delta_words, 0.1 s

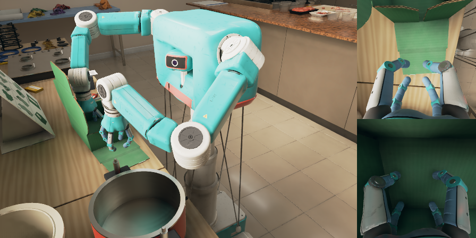R -389 592 1000, 0 100 -1, -14 -1 -99, 86, tips 0 -50 123, 50 0 123, 0 50 123, -50 0 123. L -221 520 763, -11 98 14, 24 -11 96, 40, tips 0 26 123, 27 0 123, 0 -26 123, -27 0 124. Base. Camera 607, -2 50 87, 100 4 0

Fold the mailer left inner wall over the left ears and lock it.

R down 12 away 2 tipaway 1 close 3t500500500i494500501m500497500r504500501 L right 15 down 30 near 27 cw 4 tipright 1 close 1t500500500i500500500m500499500r500500500 B500500500
